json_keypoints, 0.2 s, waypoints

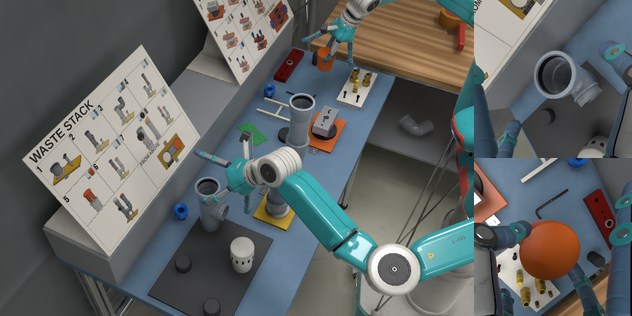R 484 -355 197, 36 -1 -93, -4 -100 0, 50, tips 0 -35 122, 81 0 120, 0 28 123, -81 0 120. L 687 219 212, 66 -24 -71, -34 -94 1, 108, tips 0 61 123, 92 0 112, 0 -61 123, -96 0 108. Base. Camera 492 937 1149, 14 -64 -75, -98 -21 0
{"right": {"points": [440.9, -353.5, 308.7, 485.1, -319.9, 196.7, 482.4, -390.0, 196.5], "thumb": [0.0, -35.0, 122.4], "index": [81.4, 0.0, 119.7], "middle": [0.0, 28.5, 122.7], "ring": [-81.4, 0.0, 119.8]}, "left": {"points": [607.4, 248.2, 297.4, 664.8, 158.5, 212.5, 708.6, 279.2, 211.8], "thumb": [0.0, 61.0, 122.8], "index": [92.5, 0.0, 111.8], "middle": [0.0, -60.7, 122.7], "ring": [-96.2, 0.0, 108.4]}, "base": [0.0, 0.0, 0.000]}

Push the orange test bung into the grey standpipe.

{"right": {"points": [446.6, -319.1, 341.0, 486.6, -287.2, 228.9, 491.6, -342.3, 228.7], "thumb": [0.0, 1.6, 102.5], "index": [84.9, 0.0, 117.2], "middle": [0.0, -18.2, 84.7], "ring": [-84.9, 0.0, 117.3]}, "left": {"points": [607.5, 248.3, 297.3, 664.8, 158.4, 212.5, 708.8, 279.5, 211.7], "thumb": [0.0, 61.1, 122.8], "index": [95.4, 0.0, 109.1], "middle": [0.0, -61.6, 123.1], "ring": [-96.3, 0.0, 108.4]}}
